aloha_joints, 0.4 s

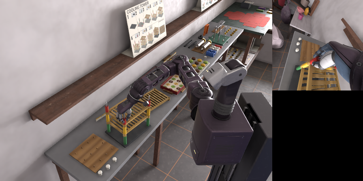R joints 88 88 -99 128 69 -46 24, 407 -278 208, 0 1 -100, 92 39 1, 12, tips 12 26 105, 20 49 106, 5 52 105, -9 36 47, -18 35 43. Torso joints 746. Base. Camera 374 610 1090, -2 -79 -61, -100 2 1
[1.530, 1.542, -1.731, 2.226, 1.206, -0.796, 0.413, 0.15, 0.012, 0.026, 0.105, 0.020, 0.049, 0.106, 0.005, 0.052, 0.105, -0.009, 0.036, 0.047, -0.018, 0.035, 0.043, 0.746, 0.000, 0.000, 0.000]

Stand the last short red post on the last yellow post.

[1.529, 1.541, -1.731, 2.226, 1.205, -0.796, 0.413, 0.27, 0.012, 0.022, 0.105, 0.020, 0.055, 0.105, 0.005, 0.057, 0.105, -0.009, 0.036, 0.047, -0.018, 0.035, 0.043, 0.746, 0.000, 0.000, 0.000]
